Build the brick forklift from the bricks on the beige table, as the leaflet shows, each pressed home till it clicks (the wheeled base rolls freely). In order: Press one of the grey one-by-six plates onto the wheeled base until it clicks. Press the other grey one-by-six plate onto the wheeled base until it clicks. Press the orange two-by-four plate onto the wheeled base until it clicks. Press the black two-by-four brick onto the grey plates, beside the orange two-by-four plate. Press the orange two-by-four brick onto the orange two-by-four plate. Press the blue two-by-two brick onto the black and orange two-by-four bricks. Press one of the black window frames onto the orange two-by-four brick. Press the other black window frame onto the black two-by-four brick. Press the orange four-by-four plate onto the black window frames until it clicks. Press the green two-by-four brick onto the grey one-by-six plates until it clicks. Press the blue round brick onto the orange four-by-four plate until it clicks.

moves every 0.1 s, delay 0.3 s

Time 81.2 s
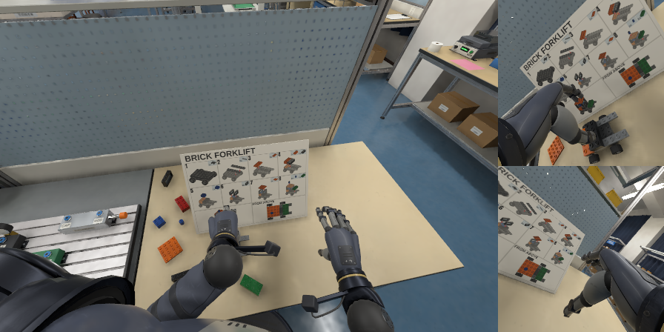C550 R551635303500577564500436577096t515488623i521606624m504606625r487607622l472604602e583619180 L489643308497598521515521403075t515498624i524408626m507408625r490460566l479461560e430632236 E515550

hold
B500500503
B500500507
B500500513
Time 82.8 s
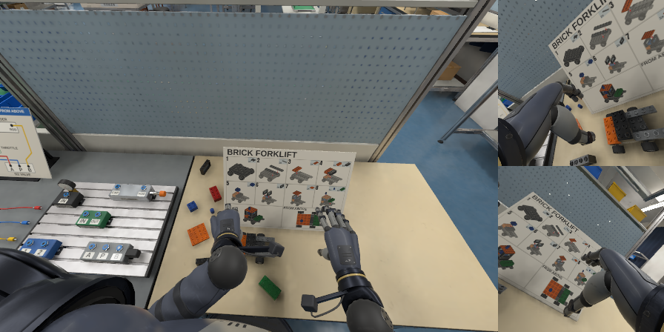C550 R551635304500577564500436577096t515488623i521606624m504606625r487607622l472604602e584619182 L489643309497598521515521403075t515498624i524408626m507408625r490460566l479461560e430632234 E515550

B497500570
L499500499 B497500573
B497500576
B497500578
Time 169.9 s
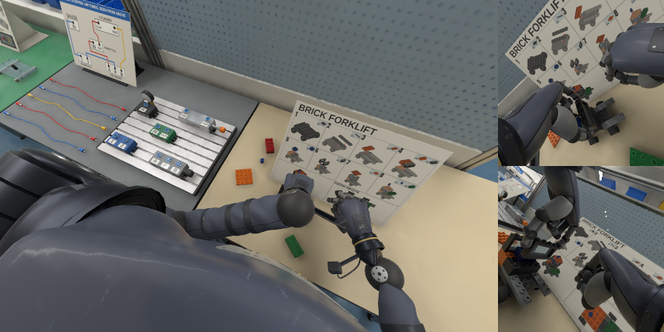C562 R564647296489577563487436576000t521544580i518547624m506544575r490540566l478539559e575615170 L538644297499600499457499410039t515490624i514416625m506455563r490457556l478459551e454630272 E525562

L498510501500500499500
L500507500
L500504500
L499503500
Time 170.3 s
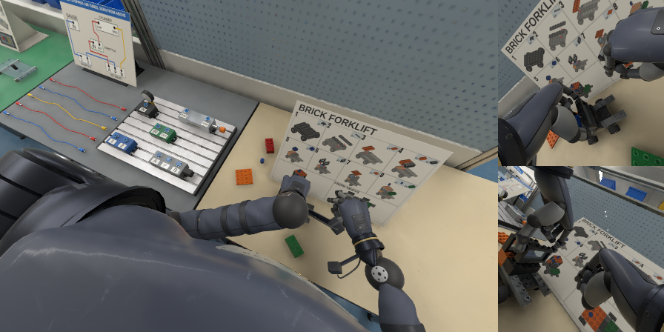C562 R564647296489577563487436576000t521544580i518547624m506544575r490540566l478539559e575615170 L536649298501600500456500410039t515490624i516417625m506455563r490457556l478459551e450630272 E525562

L499503500
hold
hold
hold
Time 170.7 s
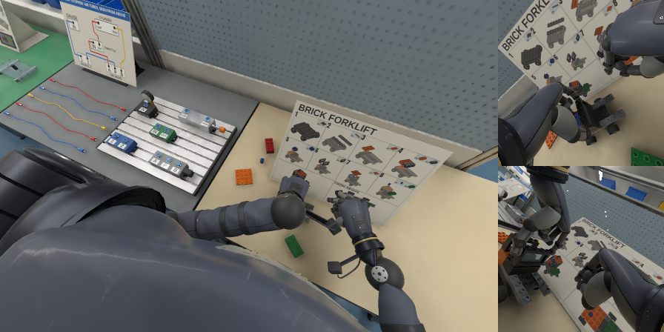C562 R564647296489577563487436576000t521544580i518547624m506544575r490540566l478539559e575615170 L536650298501600500456501410039t514490624i516417625m506455563r490457556l478459551e449630271 E525562

hold
hold
L500503500t502480498i501520498m500500501r500500501l500500501
L500505500t502469494i502530494
L500507500t503467494i503532494
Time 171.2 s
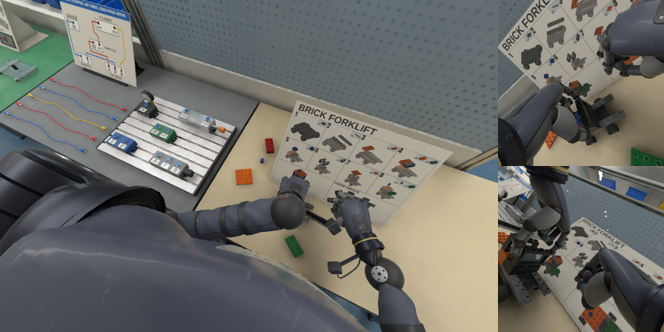C562 R564647296489577563487436576000t521544580i518547624m506544575r490540566l478539559e575615170 L536650298501600500456501410039t514490624i516417625m506455563r490457556l478459551e449630271 E525562

L499508501t502466493i503533493l501500500
L499509501m500500499r500500499
L499509501
hold
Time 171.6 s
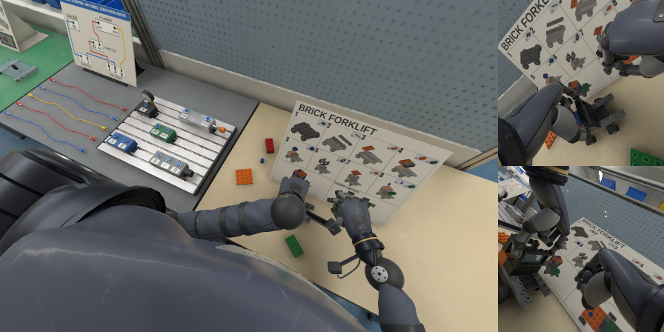C562 R564647297489577563487436576000t521544580i518547624m506544575r490540566l478539559e575615170 L537651298501600500456501410038t515489624i516417625m506455563r490457557l478459552e448630271 E525562

hold
hold
hold
hold
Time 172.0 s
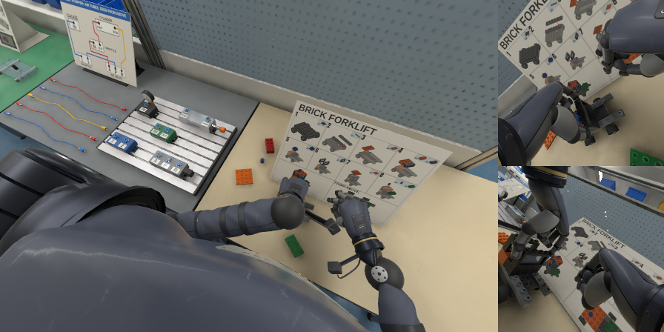C562 R564647297489577563487436576000t521544580i518547624m506544575r490540566l478539559e576615170 L537651298502600500456501410038t514489624i514417625m506455563r490457556l478459551e448630272 E525562

L499506500t501483498i502517498
L499503500t500501500i500501500
L499502500t500502500i500499500
L499500500t500502500i500498500
Lt500503500i500497500
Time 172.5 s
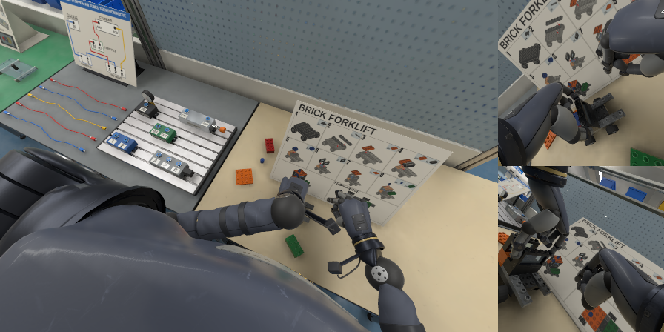C562 R564647296489577563487436576000t521544580i518547624m506544575r490540566l478539559e575615170 L536651298501600500456500410039t514490624i514416625m506455563r490457556l478459551e448630271 E525562

L500499500t500507500i500493500m500501503r500501502l500501502
Li500493500m500501506r500503503l500501504
Lt501504500i501496500m500500507r500502506l500501503
Lm500500506r500501504l501501505
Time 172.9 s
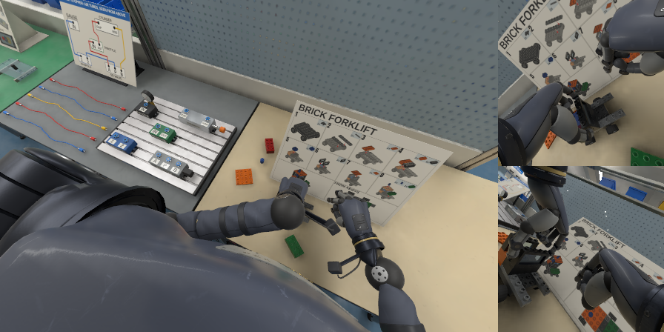C562 R564647296489577563487436576000t521544580i518547624m506544575r490540566l478539559e575615170 L536651298501600500456500410046t514495624i514412625m506456563r490458557l478459552e448630271 E525562

Li501501500m500500505
Lm500500504r500500502l501501503
Lr500500502l500500502
L500499500t500499500r500500502
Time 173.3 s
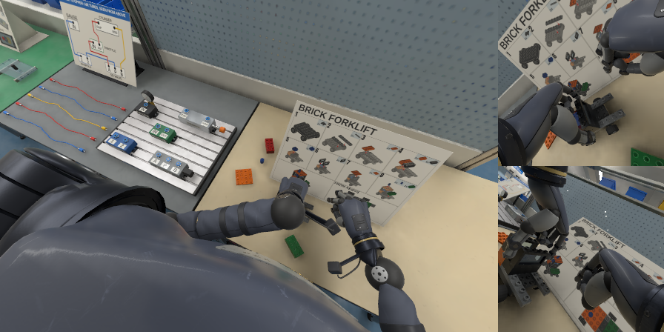C562 R564647296489577563487436576000t521544580i518547624m506544575r490540566l478539559e575615170 L536651298501600500456500410051t515499624i515408625m506456572r490460562l479461558e448630271 E525562

L500493500r500500502
L500485500r500500502
L500479500e509499506
L500475499
L500477500
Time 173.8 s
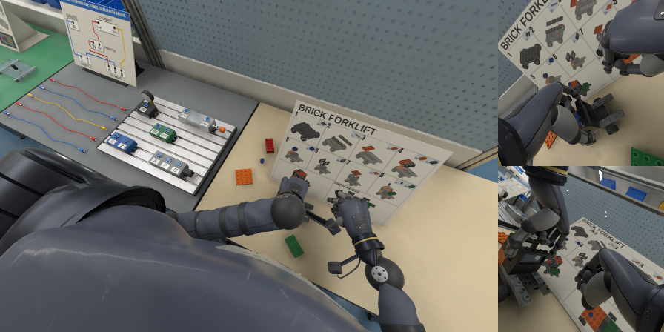C562 R564647296489577563487436576000t521544580i518547624m506544575r490540566l478539559e575615170 L536649298501600500456500410051t515498624i515409625m506456574r490460565l478461559e450630271 E525562

L500482500
L500490500
L500497500
hold
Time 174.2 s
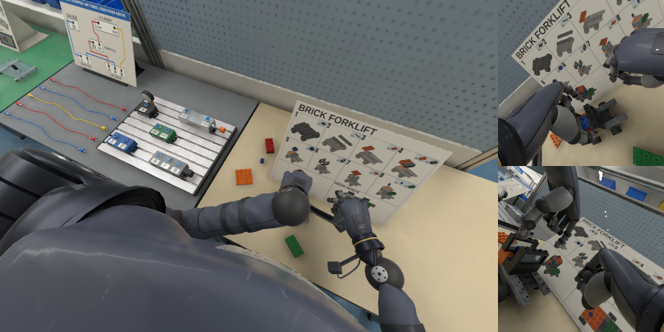C562 R564647296489577563487436576000t521544580i518547624m506544575r490540566l478539559e575615170 L536638298501600500456501410051t515498624i515409625m506456574r490460566l478461559e454629273 E525562

hold
Lt500501500i500499500
Lt500504501i500495501
Lt500508500i500491500
Lt500511499i500489499
Lt500510498i500492498
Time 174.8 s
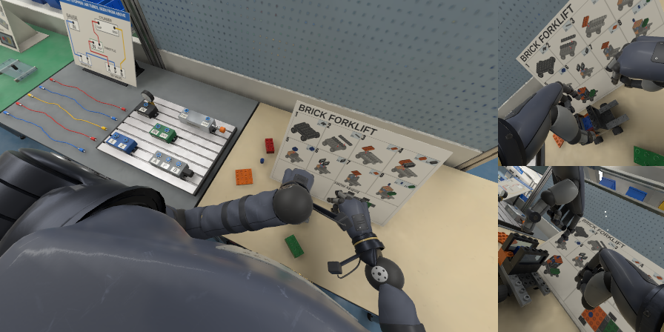C562 R564647296489577563487436576000t521544580i518547624m506544575r490540566l478539559e575615170 L536638298501600500456500410054t515500624i515406625m506456574r490460566l478461559e455629273 E525562

Lt500506499
hold
hold
hold
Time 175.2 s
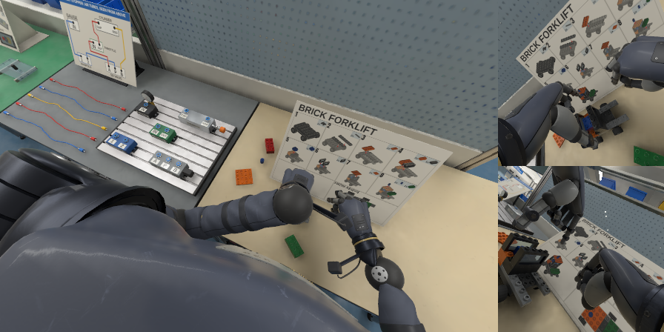C562 R564647296489577563487436576000t521544580i518547624m506544575r490540566l478539559e575615170 L536638298501600500456500410072t515512623i515395624m506456574r490460566l478461559e455629273 E525562

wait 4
L493500505t500493502i500513502
L485500512500501500500t500488501i500518498
L476499518500503500500t500489501i500515495
L469500522500504500500t500490498i500512485
L464502527500505500500t500491494i501511486e458492516
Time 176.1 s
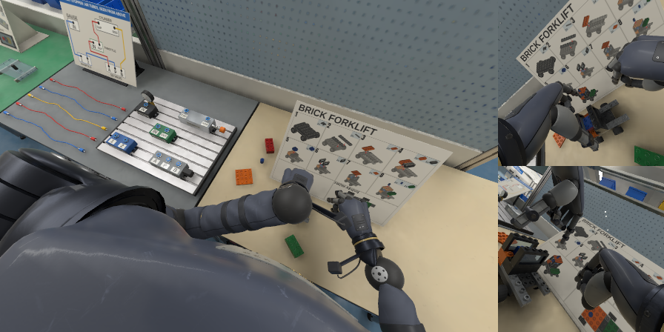C562 R564647296489577563487436576000t521544580i518547624m506544575r490540566l478539559e575615170 L534638300501600500456500410064t515508624i515403625m506456574r490460566l478461559e451629274 E525562

L461503529500505501500t500489487i501510490e452488518
L460506530500506501500t500489484i500503496
L461511530500506500500t501489488i501502499
L463519528500506500500t500497501i501505499r500500499
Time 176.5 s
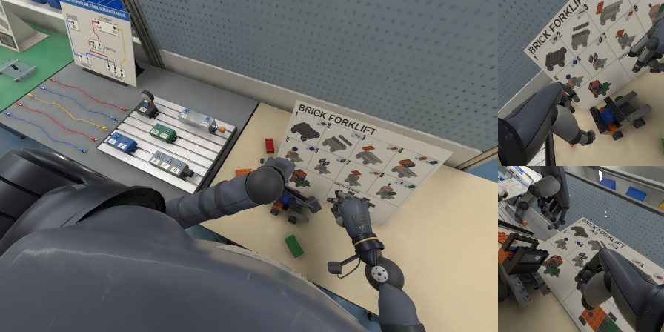C562 R564647296489577563487436576000t521544580i518547624m506544575r490540566l478539559e575614170 L520638310500600500450500413038t516493621i516423609m506456574r490460566l478461559e434626281 E525562

L466526525500506500500t500502501i500501500r500500501
L473532520500505500500t500497498i500502500r500499500
L480536515501505500500t501490494i501505498m500500498r500499498l501500498
L488535509501504500500t500498497i500499500m500500501r500501500l501500500
